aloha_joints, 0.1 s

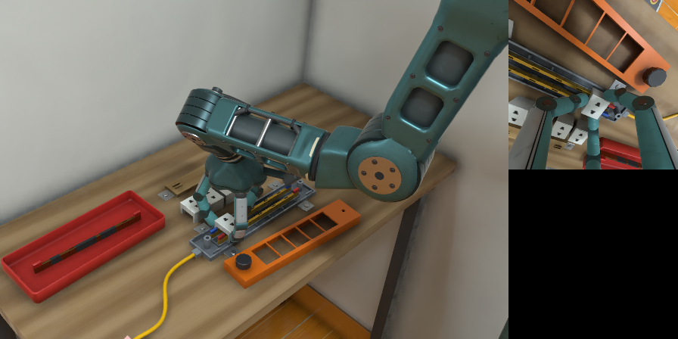R joints -21 7 84 -36 -102 -75, 398 61 28, 0 4 -100, -4 100 4, 33, tips 0 -18 150, 24 14 152, -26 15 153. Torso joints 734. Base. Camera -174 577 733, 57 -56 -61, -67 -74 5
[-0.368, 0.120, 1.461, -0.629, -1.776, -1.313, 0.23, 0.000, -0.018, 0.150, 0.024, 0.014, 0.152, -0.026, 0.015, 0.153, 0.734, 0.000, 0.000, 0.000]

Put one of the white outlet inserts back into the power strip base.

[-0.369, 0.119, 1.462, -0.629, -1.777, -1.314, 0.13, 0.000, -0.016, 0.149, 0.014, 0.010, 0.148, -0.015, 0.010, 0.149, 0.734, 0.000, 0.000, 0.000]
